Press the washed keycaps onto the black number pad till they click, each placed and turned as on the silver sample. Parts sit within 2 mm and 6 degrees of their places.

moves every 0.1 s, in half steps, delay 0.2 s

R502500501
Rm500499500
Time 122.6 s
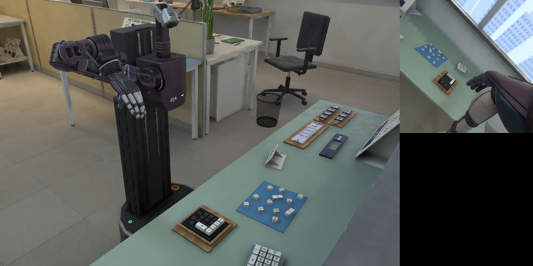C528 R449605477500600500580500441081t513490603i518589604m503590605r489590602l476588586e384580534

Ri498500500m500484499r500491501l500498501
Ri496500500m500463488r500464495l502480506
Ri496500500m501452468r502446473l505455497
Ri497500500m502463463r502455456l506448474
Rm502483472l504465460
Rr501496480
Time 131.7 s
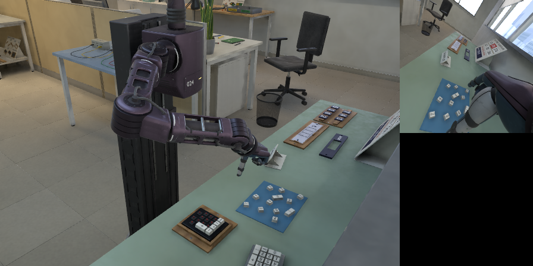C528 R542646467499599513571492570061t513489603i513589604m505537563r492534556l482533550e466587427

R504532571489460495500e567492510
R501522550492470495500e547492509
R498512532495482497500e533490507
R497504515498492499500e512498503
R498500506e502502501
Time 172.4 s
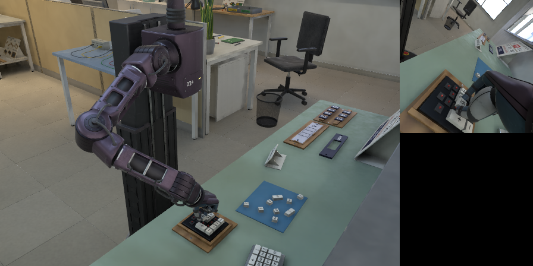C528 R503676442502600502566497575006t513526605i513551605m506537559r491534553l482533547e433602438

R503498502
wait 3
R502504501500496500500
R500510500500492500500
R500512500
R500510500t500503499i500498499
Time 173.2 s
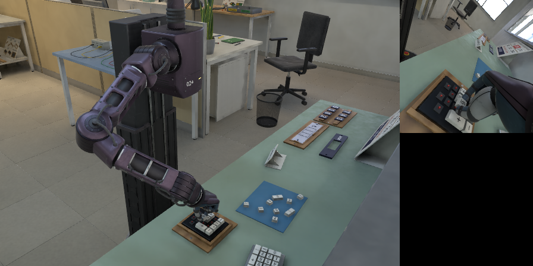C528 R504677442503600502564497577006t513526605i513551605m506537559r491534553l482533547e434604438

R501506503t500501500i500499500
Rt500499500i500501500
Rt500496500i500503500
Rt501494500i500505500
Rt500494500i499506500m500500501r500500501l500500501
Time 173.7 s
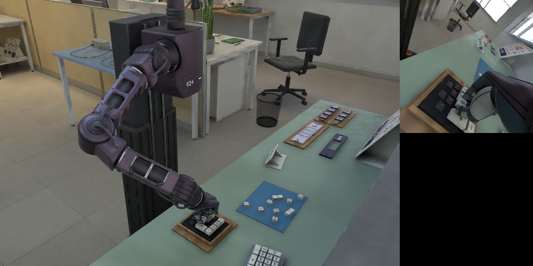C528 R503678442503600502563497577007t513525604i513552606m506537559r491534553l482533547e434605438

Rt500494500i500504500m500500502r500500502
hold
Rt500496501l501500501
Rm499500501r500500501l501500501
R500500500499500502500l501500501
R498494496494500506500l500500501
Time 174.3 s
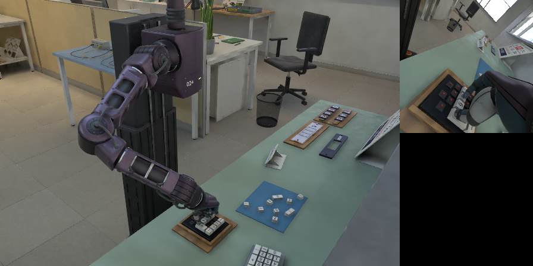C528 R503678442502600502564497577015t513520604i513558605m506537561r491534555l482533549e434605438

R495490492486500510500t500497500m500499501
R493488488482500513500t500501500
R490492486484500514500t500503500
R491496492489500510500t500503500
hold
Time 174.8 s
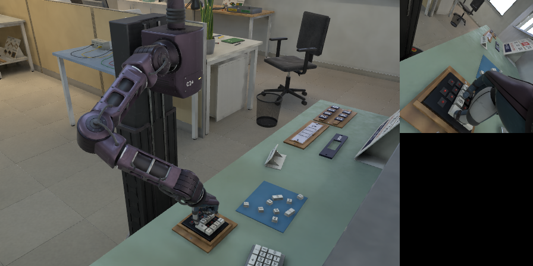C528 R502677440495600493563508577016t513518605i513558605m505536562r491534555l482533550e434602437

hold
hold
R500502500
R500506500
R500508500
R502510501
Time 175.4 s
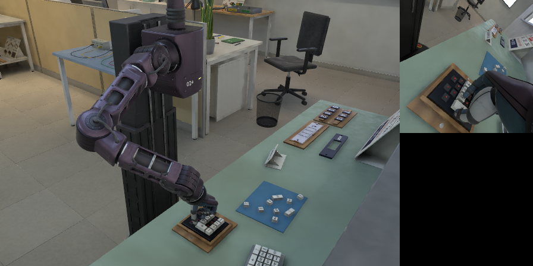C528 R501677439492599490563513577014t513520605i513558605m505536563r491534555l482533550e434601437

R502512501
R500516500
hold
Ri499503501
Ri498504501
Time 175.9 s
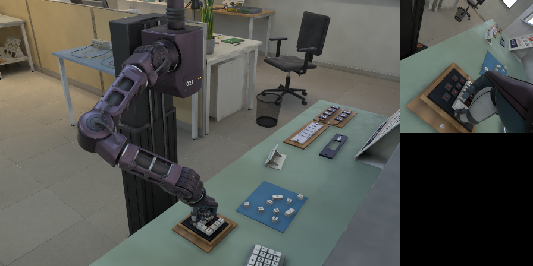C528 R501678439493599490563512577013t513520605i514555605m505536562r491534555l482533550e435603437

hold
Ri498505501
R499512497
R499506497
R499496497i499506502
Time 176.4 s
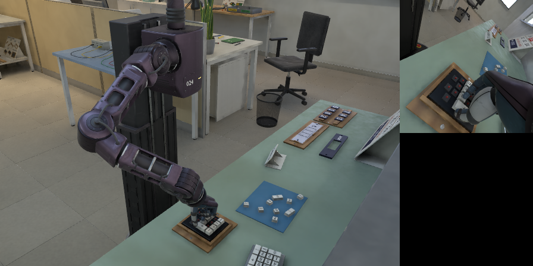C528 R501678439493599491563512577013t513521605i513555604m505536562r491534555l482533550e434603437

R506482499500504500500
R514464504505510496500
R533456512507522493500i500499500
R557464518507540493500i501497499
R585478523505558492500
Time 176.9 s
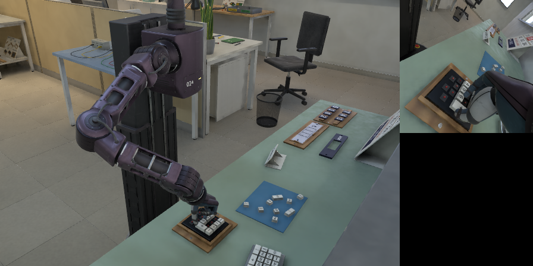C528 R502674439494600493567509574016t513521605i512561606m505536562r491534555l482533550e433600436

R602490530505570492500
R610496532505576489500i500499500
R615500536503578488500
R617500537502578489500
R619500536500580493500
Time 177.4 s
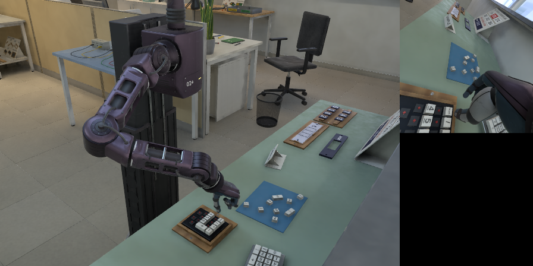C528 R525670445499600500596501529014t513521605i513558606m505536562r491534555l482533550e441611439

R618498535498582496500
R616498534497582498500
R616502534498582499500
R612506534498578499500
R598518532497568501500
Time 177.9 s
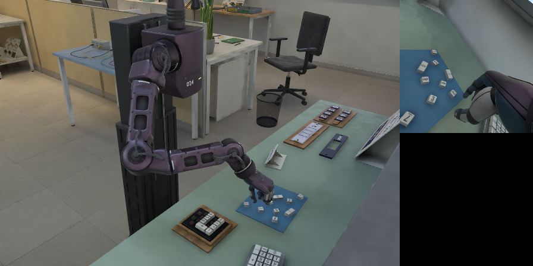C528 R554670453503600499592497462014t513521605i513557606m505536562r491534555l482533550e468636456

R580534527497556501500
R552544519497538501500
R524546511497520501500
R507534504
R499518502
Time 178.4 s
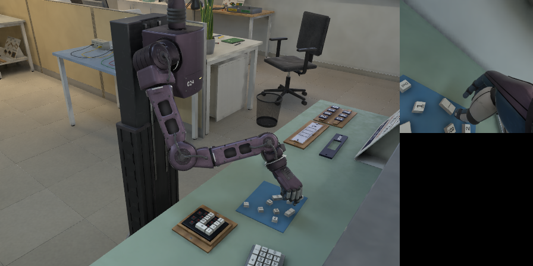C528 R574678459502600498564497423014t513521605i513557606m505536562r491534555l482533550e490641473

R499506502
hold
hold
hold
hold
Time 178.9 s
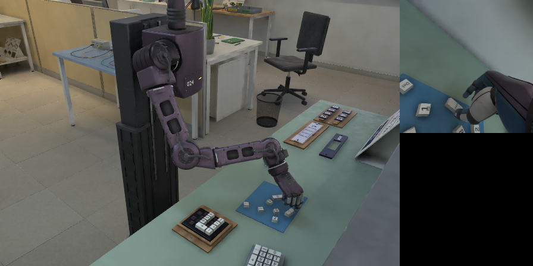C528 R574680459502600497564496423014t513521605i513557606m505536562r491534555l482533550e490641474

hold
R499500502
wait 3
R501510503
R502522504500502500500
R502526504
R501522503
R501514503
R501508503
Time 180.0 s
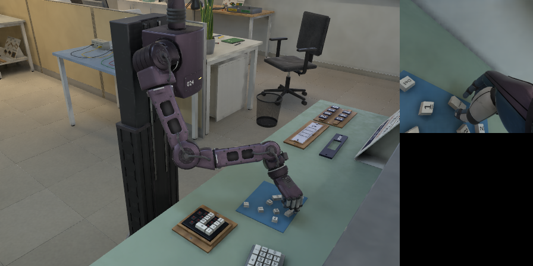C528 R574684459502600497563496423014t513521605i513557606m505536562r491534555l482533550e490642475

R501502503
hold
Rt500506500i500494500
hold
Rt500506500i500494500
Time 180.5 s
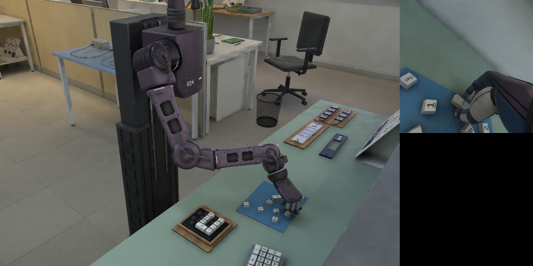C528 R574686459502600497563496423013t513521605i513557606m505536562r491534555l482533550e490642475

Rt500506500i501493500
Rt500502500i501496500
Rt500504498i501496498m500500499r500500499
Ri500496498m500500498r500500498l501500499
R499496502l501500498
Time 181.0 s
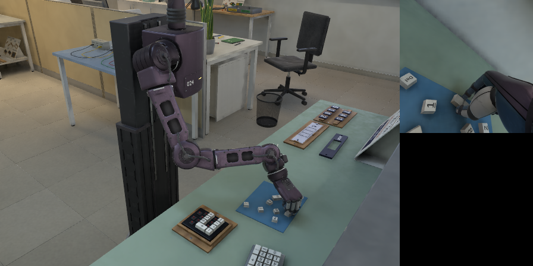C528 R574686459502600497563496423005t513526605i513551606m505536562r491534555l482533550e490642475

R499490502t500504499i500497499m500500498
R501482503
R501480503
R501478503
R500480500
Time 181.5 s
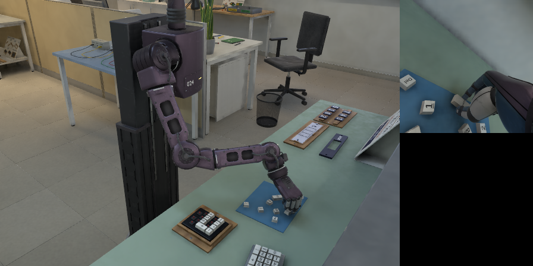C528 R574683460502600497563496423005t513526604i513551605m505536560r491534553l482533548e490642475

R502486501
hold
R501498503
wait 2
R496478502500498500500
R488456500500494500500e489504502
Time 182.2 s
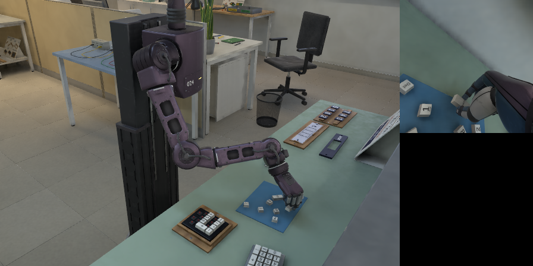C528 R574680459502600497563496423005t512526604i513551605m505536560r491534553l482533548e490642475

R462446492500476500500e456508484
R432456487500458500500e418504454
R403472478499440502500
R385486476499428502500
R376494475500422500500
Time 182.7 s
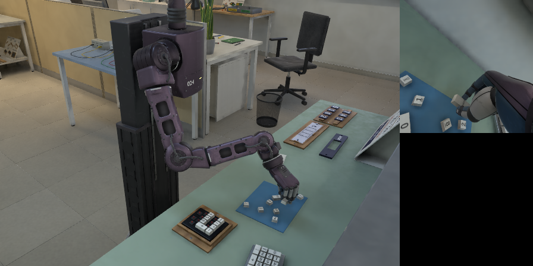C528 R565671458503600497577496437005t512526604i513551605m505536560r491534553l482533548e475642467

R375498477502420501500
R373498476502420501500
R375500477502420501500
R375500477502422501500t501503499m500500499r500500499l500501499
R379500474503426502500
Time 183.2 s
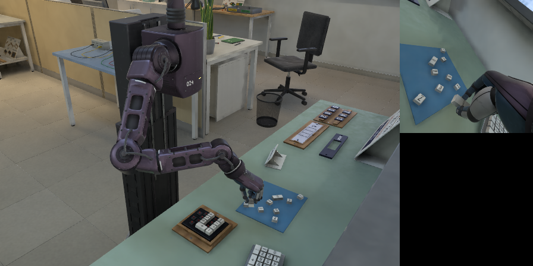C528 R534670451504600499600496499005t512526604i513551605m505536560r491534553l482533548e441620445

R382502472503428502500
R385504472502430501500
R401510477500438500500
R416516482500448500500
R444526488502464501500
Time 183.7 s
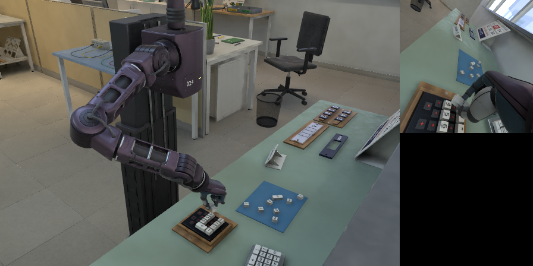C528 R505670446503600501582497558005t513526604i513551605m505536559r491534552l482534547e428595437

R471532493502480501500
R489526498
hold
R499502502
hold
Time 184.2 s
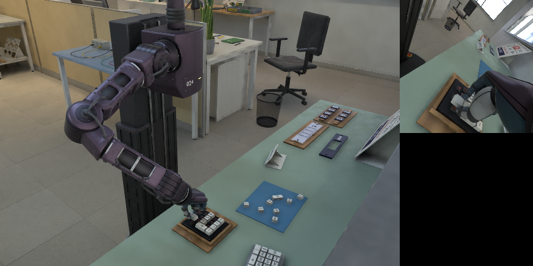C528 R495676443503600502566496575005t513526604i513551605m505536559r491534552l482534547e428597438

hold
R502504501500498500500
R503508499500496500500
R503512499
R503514499
R502512501
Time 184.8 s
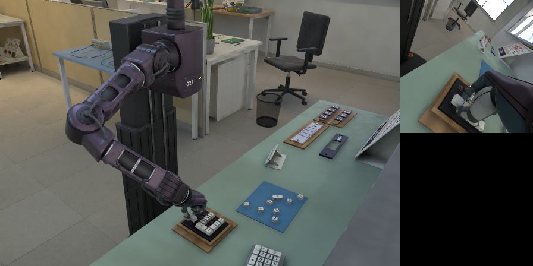C528 R495677443503600502565496576005t513526604i513551605m505536559r491534552l482534547e428598439

R502508501t500503500
Rt500501500i500499500
Rt500499500i500501500
Rt500497500i500503500
Rt500495500i500505500
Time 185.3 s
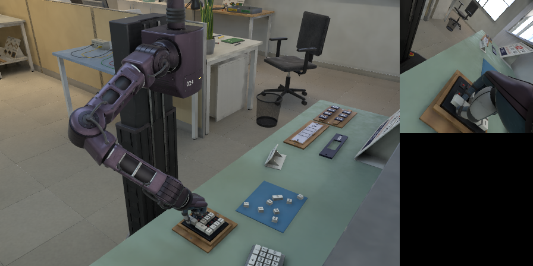C528 R495680443502600502565497576006t513526605i513551606m505536559r491534552l482534547e429600439

hold
Rt500498500i499504500m500500501r500500501l500500501
Rm500500502r500500502
Rl500499502
Rm500500502r500500502l500499502
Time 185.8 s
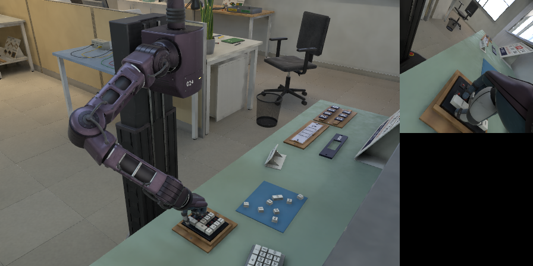C528 R495680443503600502565497576014t513521605i512558605m505536561r491534554l482533549e429600439

Rl500500501
Rl500500501
R501498503m500500501
R501492503
R502488501499498502500
R497486498494498506500
R494488494486500510500
R490492489481500514500
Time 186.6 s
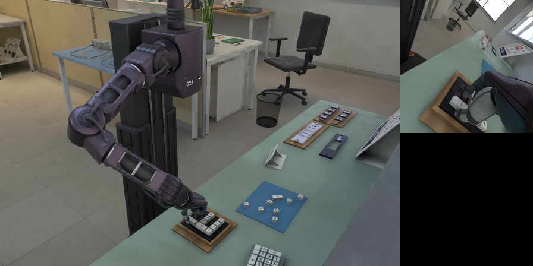C528 R495678443501600501565499576014t513521605i512558606m505536562r491534555l482533550e428599439

R487494487483500515500
R489496491
hold
hold
R502500501
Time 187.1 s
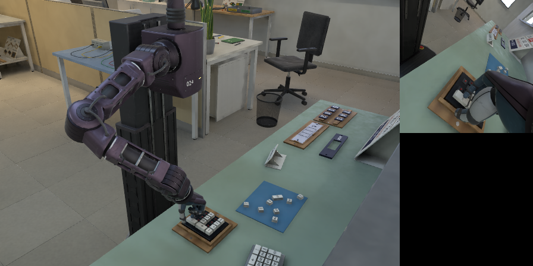C528 R492676440492599491564512576014t513521605i512558606m505536562r491534555l482533550e428595437

hold
R502502501
R502504501
R502508501
R501510503
R501510503
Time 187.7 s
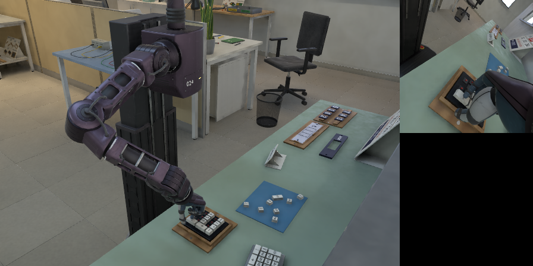C528 R492677440492599491564512576014t513521605i512558606m505536562r491534555l482533550e429596438

R501514503
R500516500499500502500i500501500
hold
Ri500504501
hold
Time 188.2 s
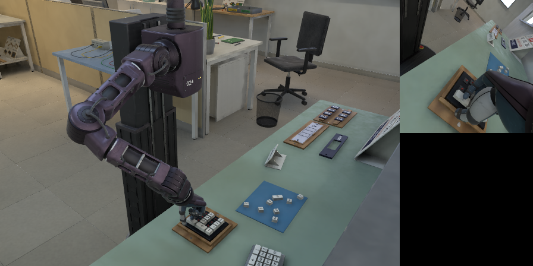C528 R493678440493599491564511576012t513521605i513555604m505536562r491534555l482533550e429597438

Ri500505502
hold
Ri500506502
R497502501i499506502
R497490501499500502500
R507474504501498498500i499506501
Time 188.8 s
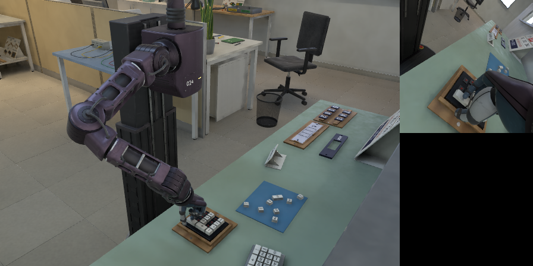C528 R493678440493599491564511576012t513521605i513555605m505536562r491534555l482533550e429597438

R521458511504494493500i500502500
R547460527505484489500i500498499
R572472539504476486500i500496499
R597484553503468485500
R611492557504462483500
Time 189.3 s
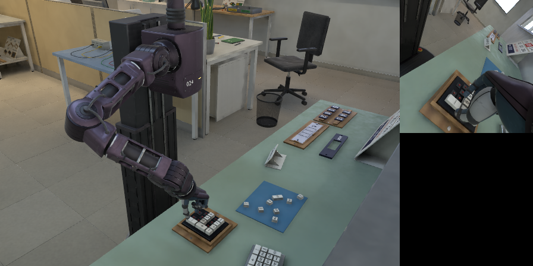C528 R498671443499600493559506580015t513521605i513560606m505536562r491534555l482533550e431598437

R618498561504460483500
R618500564504460483500
R620500565501462484500e615552510
R618500564498462485500e623524505
R618498564498462485500e627506506
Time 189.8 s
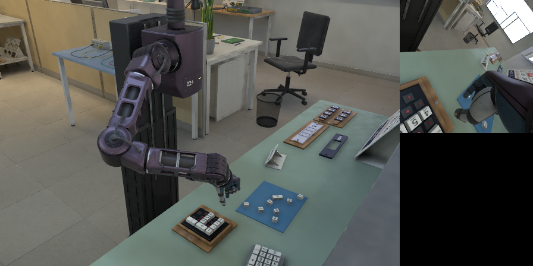C528 R530670459515599499527497596014t513521605i512558605m505536562r491534555l482533550e455618440

R618500564498462485500e630498512
R615504562500462486500e629492521
R606512556499464487500e622494536
R585524545499472490500e600496540
R563538536499480490500e578502541
